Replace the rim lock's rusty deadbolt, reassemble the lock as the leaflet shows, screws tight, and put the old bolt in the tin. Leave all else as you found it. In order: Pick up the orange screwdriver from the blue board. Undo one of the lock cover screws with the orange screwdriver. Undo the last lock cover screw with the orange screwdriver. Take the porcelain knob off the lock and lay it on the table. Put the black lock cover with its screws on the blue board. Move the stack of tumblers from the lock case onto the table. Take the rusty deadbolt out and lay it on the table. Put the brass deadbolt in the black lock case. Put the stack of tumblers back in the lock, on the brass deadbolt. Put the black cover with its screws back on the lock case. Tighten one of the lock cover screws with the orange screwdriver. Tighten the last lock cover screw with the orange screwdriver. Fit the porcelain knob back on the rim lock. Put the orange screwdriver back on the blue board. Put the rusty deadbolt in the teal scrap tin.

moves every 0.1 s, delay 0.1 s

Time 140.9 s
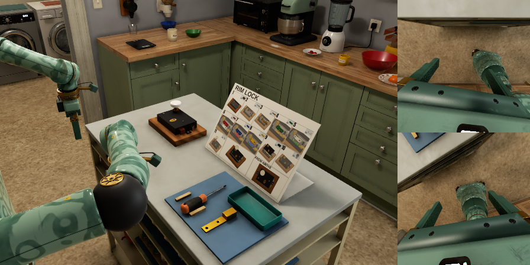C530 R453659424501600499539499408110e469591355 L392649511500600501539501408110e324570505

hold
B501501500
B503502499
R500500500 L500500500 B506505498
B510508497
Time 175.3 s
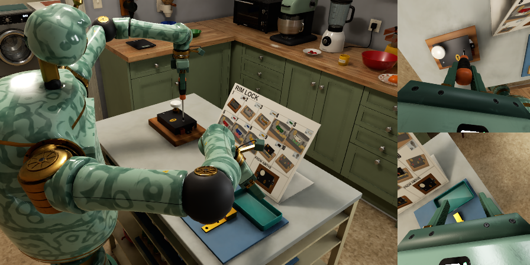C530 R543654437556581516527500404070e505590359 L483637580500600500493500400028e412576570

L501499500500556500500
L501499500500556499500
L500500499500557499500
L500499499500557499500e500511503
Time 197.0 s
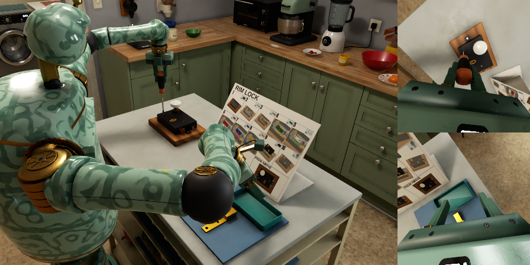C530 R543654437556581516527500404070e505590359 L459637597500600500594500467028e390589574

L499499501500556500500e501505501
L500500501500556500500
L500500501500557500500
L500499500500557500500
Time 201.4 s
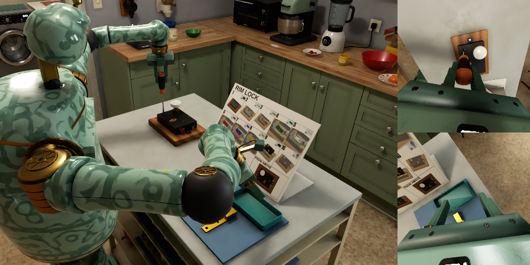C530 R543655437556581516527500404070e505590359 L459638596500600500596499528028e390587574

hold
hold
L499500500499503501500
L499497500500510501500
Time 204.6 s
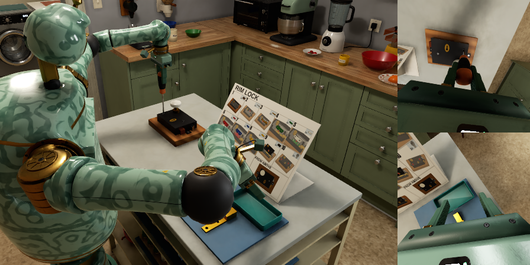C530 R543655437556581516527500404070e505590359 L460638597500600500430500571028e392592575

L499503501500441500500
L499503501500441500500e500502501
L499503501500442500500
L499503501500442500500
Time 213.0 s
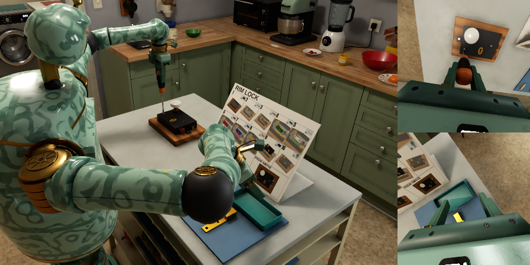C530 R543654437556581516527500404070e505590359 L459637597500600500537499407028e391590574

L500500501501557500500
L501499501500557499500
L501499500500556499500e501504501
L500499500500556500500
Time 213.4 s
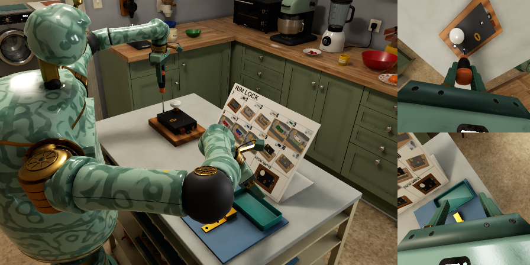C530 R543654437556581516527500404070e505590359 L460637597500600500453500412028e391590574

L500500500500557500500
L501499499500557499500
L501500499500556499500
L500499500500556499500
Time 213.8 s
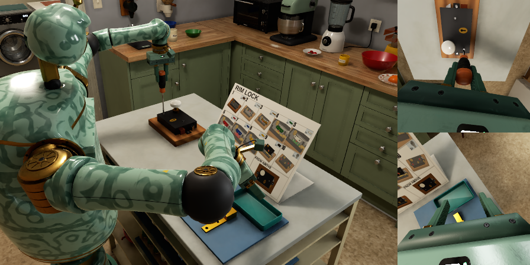C530 R543655437556581516527500404070e505590359 L460637597500600500402500478028e392591574

L500499500501557499500e500504501
L500499499501556499500
L500500498500556500500
L500499498500556500500
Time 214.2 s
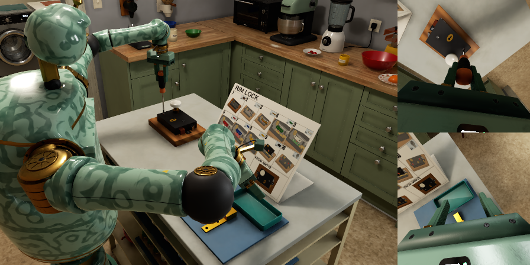C530 R543655437556581516527500404070e505590359 L460637597500600500420500560028e392592575

L500499499500556499500
L500500499500553499500
L499502499500533500500
L499504499500507500500
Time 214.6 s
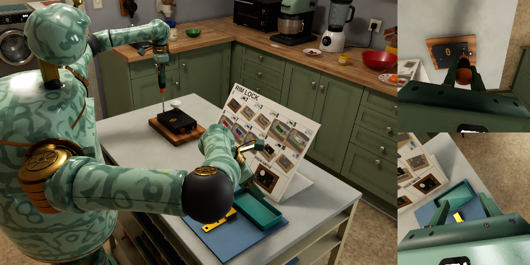C530 R543654437556581516527500404070e505590359 L460638597500600500478500598028e392592575

L500503500500478500500e500503501
L500502501500456500500
L500502501499446500500
L500502501499444500500
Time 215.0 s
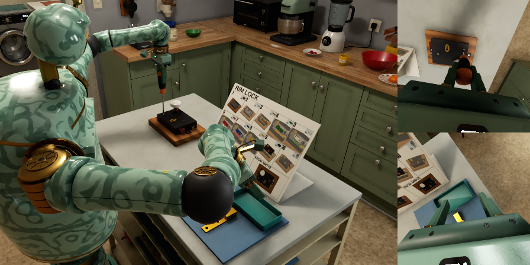C530 R543655437556581516527500404070e505590359 L460638597500600500432500573028e392592575

L499502501500443500500
L499502501500443500500
L499503501500443500500e499503501
L499503501500444500500
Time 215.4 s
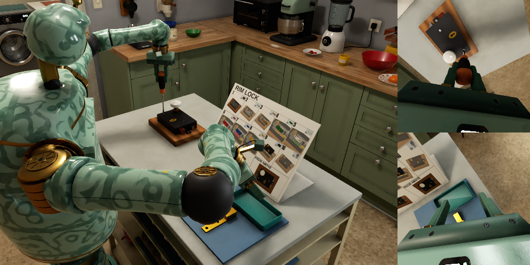C530 R543654437556581516527500404070e505590359 L460638597500600500400500497028e392592574

L499503501500444500500
L499503501500443500500
L499503500500443500500
L498503500500443500500
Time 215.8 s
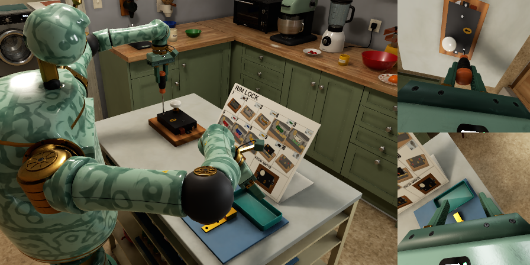C530 R543655437556581516527500404070e505590359 L460638597500600500436500424028e392591574

L498503500500444500500
L499503500500444500500e498501500
L499503500500443500500
L499503500499443500500
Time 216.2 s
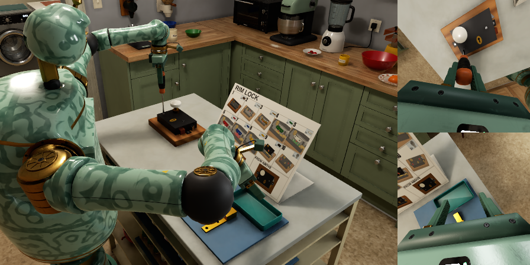C530 R543655437556581516527500404070e505590359 L459638597500600500514500401028e391590574

L499503500499443500500e498501500
L499503499500443501500
L499503499500444501500
L499503500499443500500
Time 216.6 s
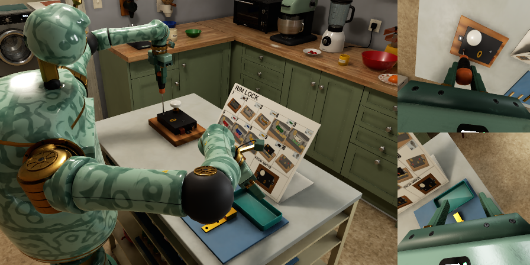C530 R543655437556581516527500404070e505590359 L459638597500600501583500445028e391589574

L500503500499443500500e500500500
L500503499499443501500
L500503499499444501500
L500503500500448501500
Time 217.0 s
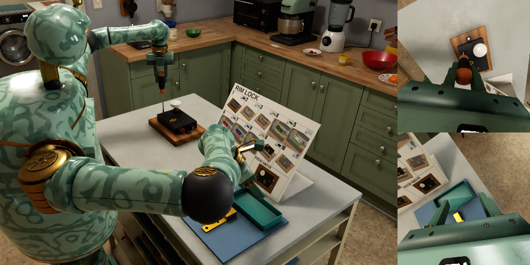C530 R543655437556581516527500404070e505590359 L460638596500600500597500526028e391588574

L499503500500467500500e499500500
L499503500500488500500
hold
L499503501499499500500
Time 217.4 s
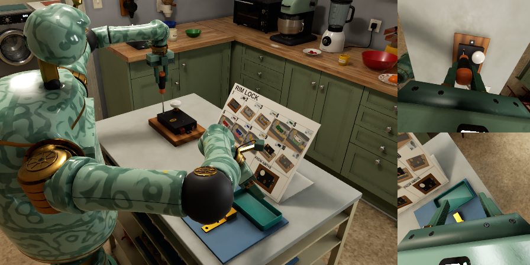C530 R543654437556581516527500404070e505590359 L460638596500600501586500552028e391587574

hold
L499503500
L499502500
L499499500
L500494499
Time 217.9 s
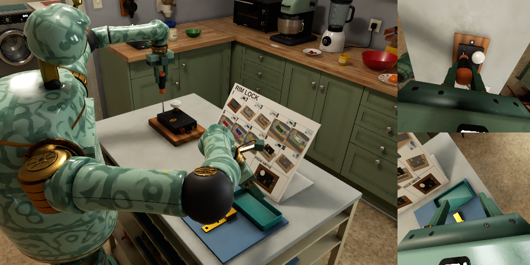C530 R543655437556581516527500404070e505590359 L460638596500600500585500552028e391587574

L502488495500502500500
L503484490500505500500
L505484484500509500500
L508486480500512500500
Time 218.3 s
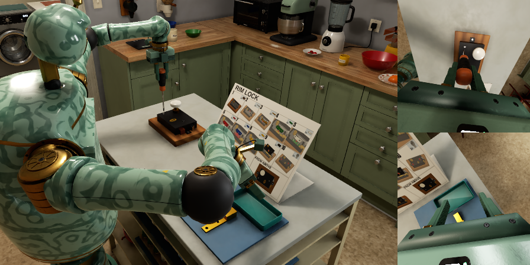C530 R543654437556581516527500404070e505590359 L461632592500600500589500545028e392584573

L507490483500511500500e504494499
L504493489500507500500e504498500
L501497495
L500499498500501500500
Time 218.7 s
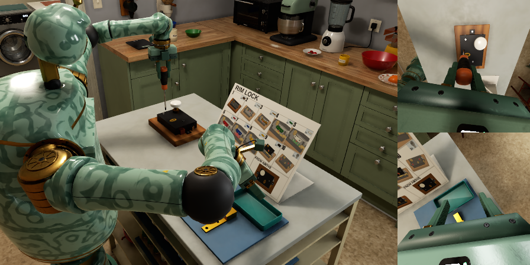C530 R543655437556581516527500404070e505590359 L464629587500600500594500535028e393582573

hold
hold
B500501501
L499499500 B499505507
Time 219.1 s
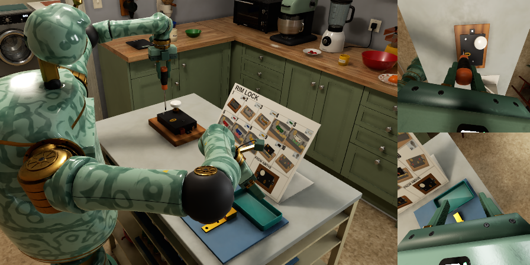C530 R543655438556581516527500404070e505590360 L463629587500600500594500535028e393582573

B498512519
R498499502499500500500 B496521532
R498499503 B494529544
B493535553
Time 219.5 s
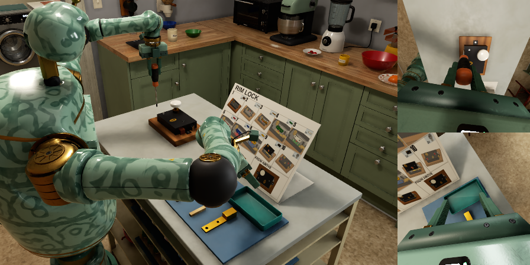C530 R538655458554582521536500407070e507590378 L445629600500600500590500543028e376582580

B492539560
B491542563
B490542564
B491540561
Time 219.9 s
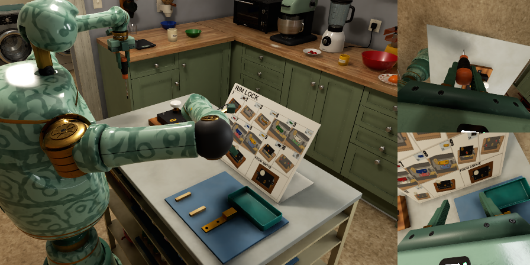C530 R522655500549582530553500415070e507590414 L404629621500600500581500559028e340582588

B492536555
B493530546
B496523535
B498515522
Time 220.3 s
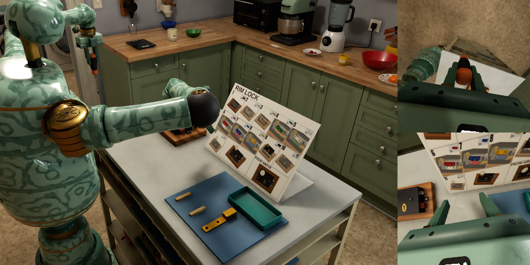C530 R505654528545581537564499423070e502590442 L370629632500600500571500570028e312583590

B499507510
B502507511
B505515523
B507525538
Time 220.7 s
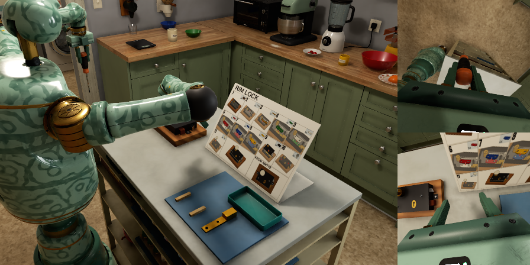C530 R500655537542581540568500427070e501590452 L361628634499600501568500574028e304582590

B510533551
B511539561
B512543566
B512545568
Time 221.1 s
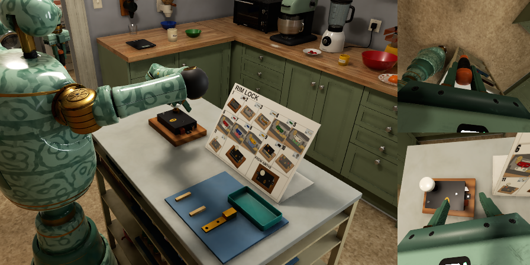C530 R477655574535582546580500440070e494590490 L323629645500600500554500584028e276582591

B512543567
B511539560
B509533550
B507524538
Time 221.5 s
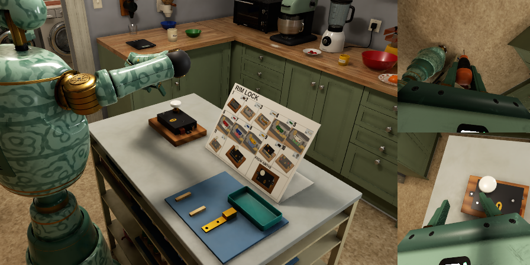C530 R448655607526582551590499455070e480590527 L283629649500600500537500593028e247583586

B505514522
hold
hold
hold
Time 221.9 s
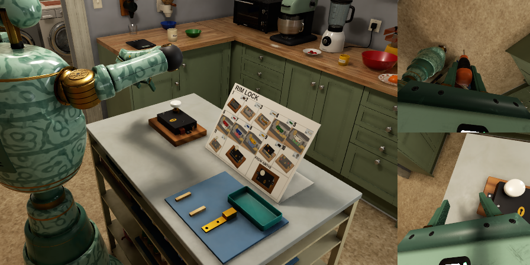C530 R441655613524582553591500459070e476590534 L275629648500600500534500594028e241582585

hold
hold
hold
hold
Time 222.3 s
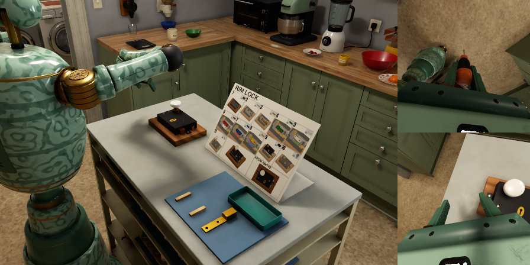C530 R441655613524582553591500459070e476590534 L275629648500600500534500594028e241582585

hold
hold
hold
R507501496
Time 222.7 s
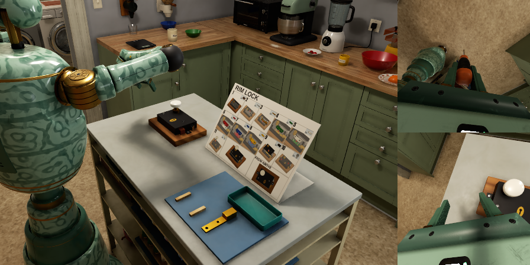C530 R441655613524582553591500459070e476590534 L275629648500600500534500594028e241582585

R515502492
R527502484
R537502478
R543503475
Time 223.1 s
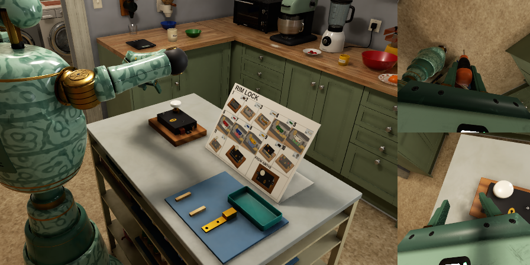C530 R452656607524582553591500459070e483591524 L275629648500600500534500594028e241582585

R544504475
R541508480
R534513488
R522513496
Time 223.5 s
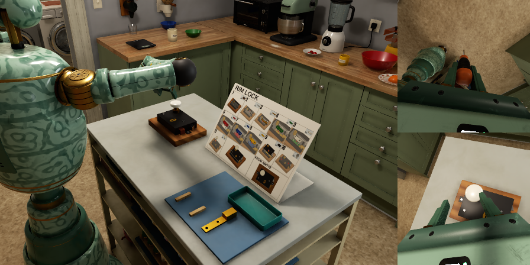C530 R469659599524582553591500459070e488595508 L275629648500600500534500594028e241582585

R510510502
R503505502
hold
R500499500
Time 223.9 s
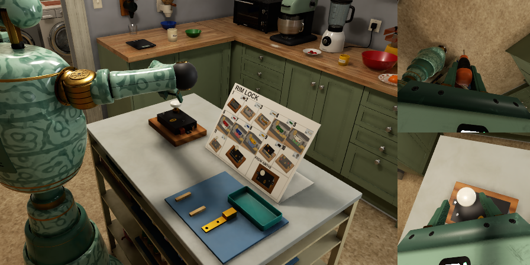C530 R472662599524582553591500459070e489596508 L275629648500600500534500594028e241582585

hold
R500500500
R501501498
R502503497
R503504496
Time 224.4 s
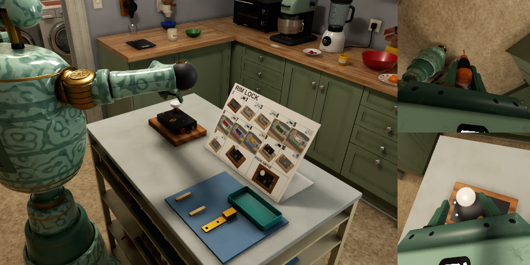C530 R473663599524582553591500459070e489596507 L275629648500600500534500594028e241582585

R503505497
R503509502
R504513507
R504513509
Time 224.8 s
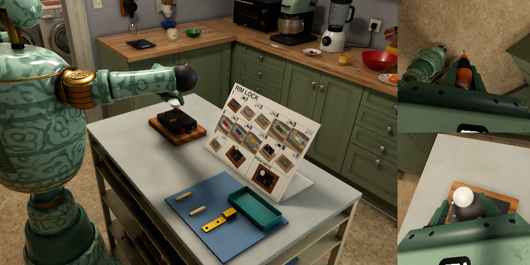C530 R474667600524582553591500459070e489598508 L275629648500600500534500594028e241582585

R503512508
R503509506
R502507504
R501504502
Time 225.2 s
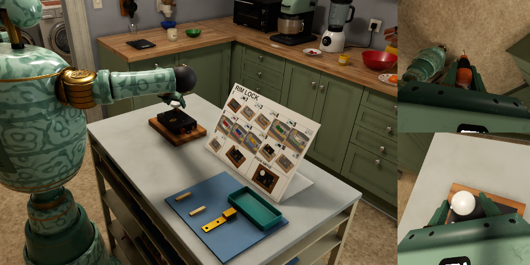C530 R476672603524582552591500459070e488601512 L275629648500600500534500594028e241582585

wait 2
R500499499500500500460
R500499500500500500460
R500499500500500500460
hold
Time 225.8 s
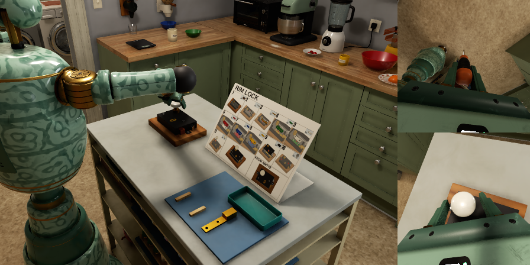C530 R476672603524582552591500459070e488601512 L275629648500600500534500594028e241582585

R500500499500500500460
R500500499500500500490
R500500499500500500490
R500500499500500500490
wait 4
R500494499
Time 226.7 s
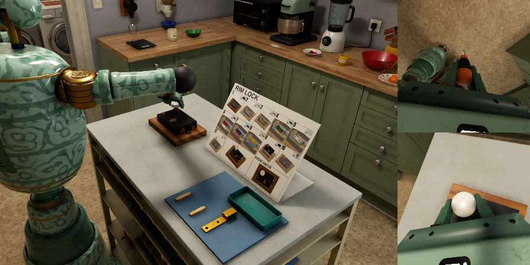C530 R476672603524582553591500459051e488601512 L275629648500600500534500594028e241582585

R500489499
R500482499
R500478499
R500476499
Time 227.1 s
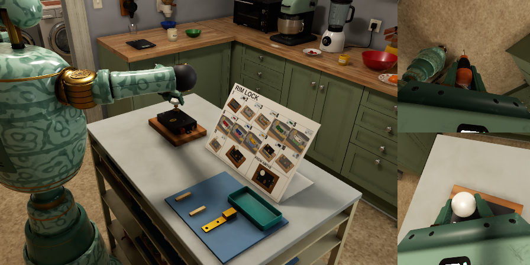C530 R476665603524582552591500459051e488598510 L275629648500600500534500594028e241582585

R498475498500500501500
R491479491499502504500
R482486482496504509500
R470500471492507517500
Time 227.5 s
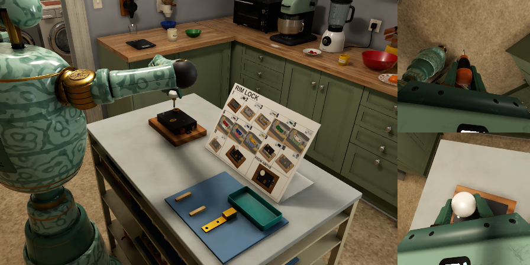C530 R472657599520585550590505456051e489594507 L275629648500600500534500594028e241582585

R461512462488510523500
R458522459484512526500
R458526459482513527500e501509496
R459530459480514526500e501510498
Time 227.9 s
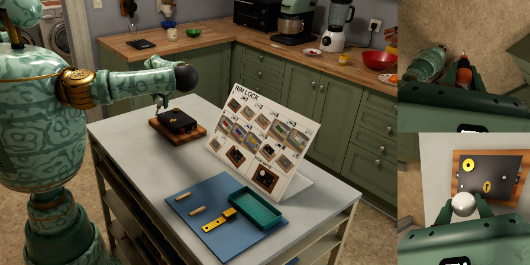C530 R454665582493596528575524438051e490597503 L275629648500600500534500594028e241583585

R460531460479515525500e500516500
R461532462477515523500
R463534464475514521500
R469534469475513519500
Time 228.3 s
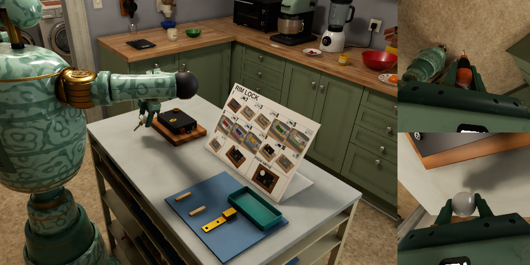C530 R438679565464593500550519416051e489605505 L275629648500600500534500594028e241582585

R476531476476512516500
R485524485481509512500
R493515492487505507500
R497507496494502503500
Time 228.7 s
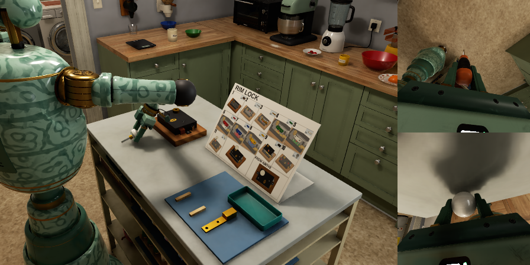C530 R431690558447582480536501407051e487613510 L275629648500600500534500594028e241582585

hold
hold
hold
R501500500
R500502500
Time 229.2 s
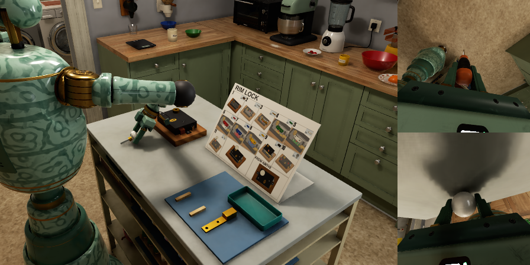C530 R430691558446582479536500407051e487613510 L275629648500600500534500594028e241582585

R500504500
R500505500
R500505499
R500505499
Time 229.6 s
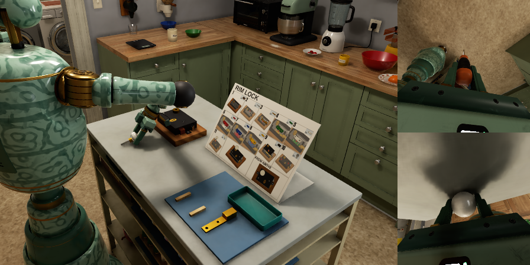C530 R430693558446582479536500407051e487614511 L275629648500600500534500594028e241582585

R500499500
hold
hold
R500499499
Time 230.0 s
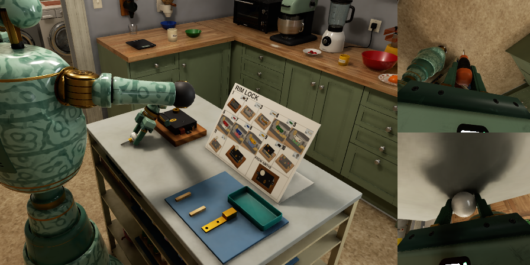C530 R431693558446582479536500407051e487614511 L275629648500600500534500594028e241582585

hold
hold
R500500500500500500518
hold
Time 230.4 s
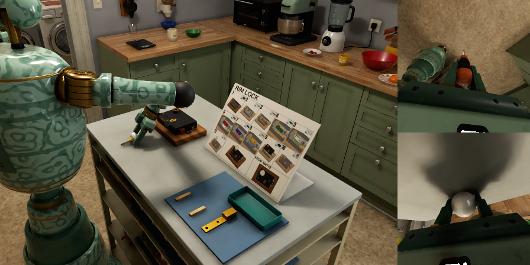C530 R431693558446582479536500407051e487614511 L275629648500600500534500594028e241582585

hold
hold
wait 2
R503495500
R506490501
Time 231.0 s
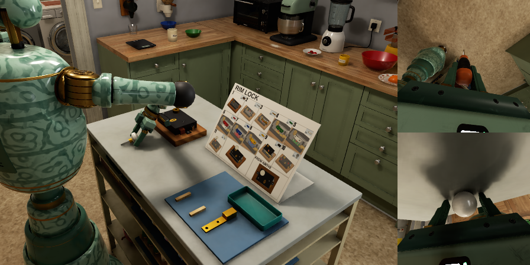C530 R431692558446582479536500407069e487614511 L275629648500600500534500594028e241582585

R508487503
R510485504
R514481507500501498500
R519479512501501496478
